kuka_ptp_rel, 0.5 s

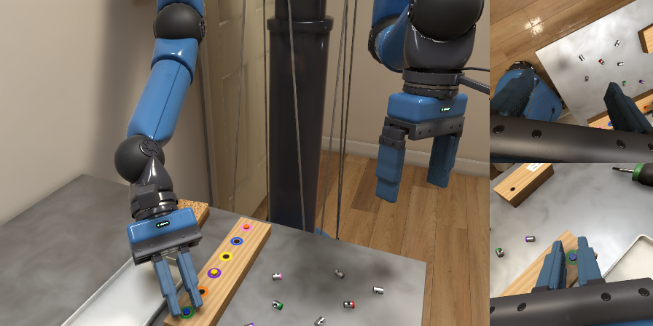R joints -8 20 50 50 -34 114, 660 -42 41, 60 51 -61, 65 -76 0, 19. L joints 4 7 109 1 -106 -139, 501 241 171, 17 0 -99, 69 -71 12, 94. Torso joints 780. Camera 995 141 464, -84 -23 -49, -25 97 -3

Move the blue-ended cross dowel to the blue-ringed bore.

R: PTP_REL {A1 0.01, A2 -0.16, A3 0.27, A4 -0.14, A5 -0.09, A6 0.16}
R: GRIP(6.0)
